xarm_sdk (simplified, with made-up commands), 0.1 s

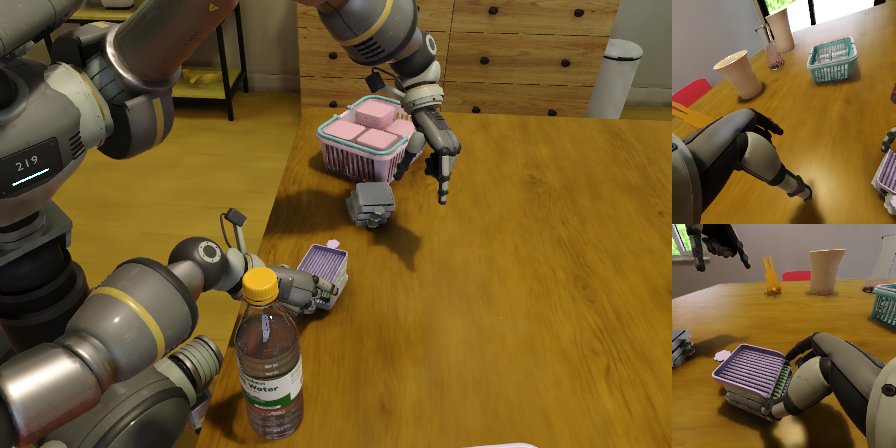R 500 231 41, -16 66 -73, 96 27 4, 41, tips 13 3 105, 13 75 105, 5 38 52, -9 36 47, -18 35 42. L 576 405 168, -6 -32 -95, -99 15 1, 52, tips 13 5 105, 13 -83 106, 5 -37 62, -8 -34 55, -18 -33 50. Camera 899 -215 626, -49 62 -61, 79 62 0
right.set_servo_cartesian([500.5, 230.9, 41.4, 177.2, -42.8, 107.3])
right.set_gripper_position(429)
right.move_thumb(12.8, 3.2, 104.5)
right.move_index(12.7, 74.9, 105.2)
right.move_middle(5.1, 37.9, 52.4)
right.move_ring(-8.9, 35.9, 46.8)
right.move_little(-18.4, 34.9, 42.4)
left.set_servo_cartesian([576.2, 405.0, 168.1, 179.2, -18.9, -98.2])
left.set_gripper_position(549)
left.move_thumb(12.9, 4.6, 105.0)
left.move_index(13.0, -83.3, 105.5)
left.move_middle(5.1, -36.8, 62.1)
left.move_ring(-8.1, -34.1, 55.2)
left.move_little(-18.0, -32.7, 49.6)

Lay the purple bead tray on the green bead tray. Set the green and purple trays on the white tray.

right.set_servo_cartesian([500.4, 231.1, 40.8, 177.1, -42.8, 107.4])
right.set_gripper_position(275)
right.move_thumb(12.3, 6.7, 104.5)
right.move_index(13.2, 70.9, 105.2)
right.move_middle(5.0, 37.5, 53.1)
right.move_ring(-9.1, 36.1, 46.5)
right.move_little(-18.1, 34.9, 42.4)
left.set_servo_cartesian([576.2, 405.2, 168.2, 179.2, -18.9, -98.2])
left.set_gripper_position(548)
left.move_thumb(13.0, 4.6, 105.0)
left.move_index(12.6, -82.8, 105.6)
left.move_middle(5.1, -36.5, 61.9)
left.move_little(-17.9, -32.7, 49.7)
